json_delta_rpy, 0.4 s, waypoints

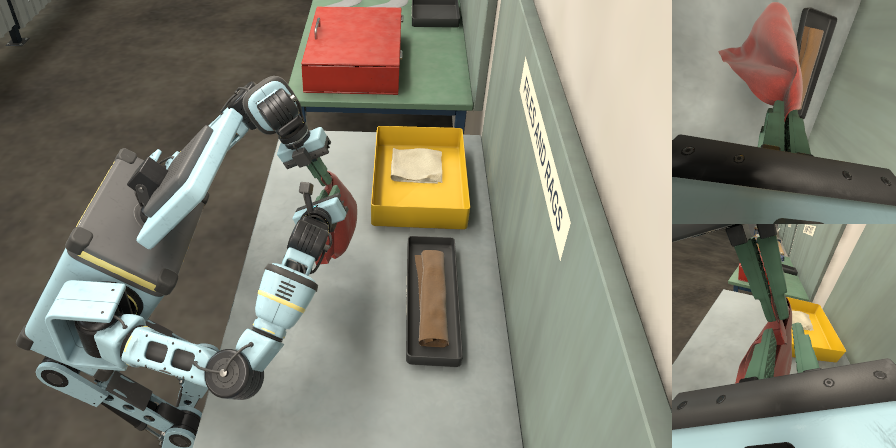R 554 65 319, 12 98 -16, 88 -3 47, 21. L 540 91 340, 46 0 -89, 89 -3 46, 3. Base. Camera 704 -1144 1276, -9 75 -65, 100 9 -3

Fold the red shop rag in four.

{"right": {"position": {"x": 0.3, "y": 2.2, "z": -1.0}, "rotation": {"roll": 0.0, "pitch": 0.4, "yaw": -0.2}, "grip": 0.10}, "left": {"position": {"x": 0.0, "y": 0.3, "z": -0.1}, "rotation": {"roll": 0.0, "pitch": 0.0, "yaw": 0.1}, "grip": 0.00}}
